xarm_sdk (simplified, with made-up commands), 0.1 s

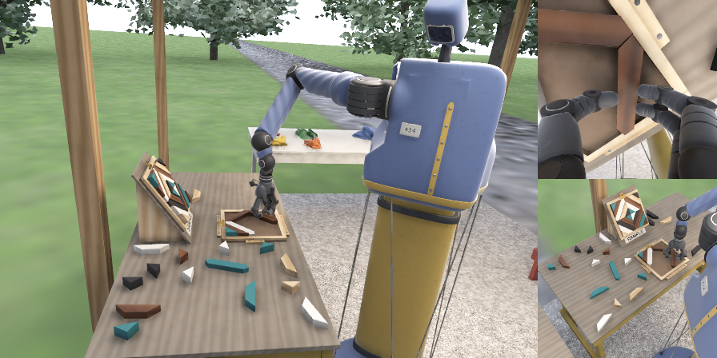R 66 -641 870, 0 0 -100, -99 13 0, 26, tips 0 -25 159, 15 24 160, -15 24 160. Base. Camera 1479 120 1659, -83 -44 -35, -49 87 6
arm.set_servo_cartesian([66.1, -640.8, 869.6, 179.7, -0.2, -97.7])
arm.set_gripper_position(143)
arm.move_thumb(0.0, -24.5, 159.0)
arm.move_index(15.2, 23.7, 160.0)
arm.move_middle(-15.2, 23.6, 159.9)
base.move(0.0, 0.0, 0.0)

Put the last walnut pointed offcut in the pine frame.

arm.set_servo_cartesian([68.4, -638.0, 879.5, 179.8, -0.1, -98.2])
arm.set_gripper_position(175)
arm.move_thumb(0.0, -27.5, 159.1)
arm.move_index(15.2, 26.5, 160.1)
arm.move_middle(-15.2, 26.5, 159.9)
